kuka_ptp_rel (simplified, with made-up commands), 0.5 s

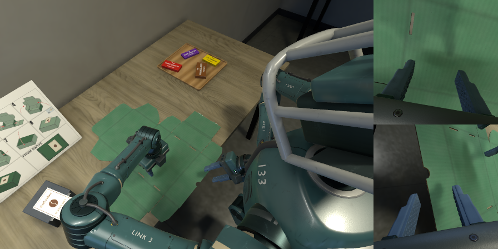R joints 59 36 -127 136 -22 -74 29, 277 -39 47, 62 47 -63, 71 0 70, 48. L joints 88 22 -113 92 88 -67 71, 453 72 62, 0 0 -100, 0 -100 0, 60. Torso joints 431. Base. Camera 116 281 863, 38 -44 -81, -78 -63 -2

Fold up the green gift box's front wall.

R: PTP_REL {A1 0.10, A2 0.04, A3 0.06, A4 -0.13, A5 0.18, A6 0.25, A7 0.05}
L: PTP_REL {A1 -5.32, A2 -1.69, A3 -1.31, A4 -4.63, A5 -3.35, A6 3.29, A7 -0.92}
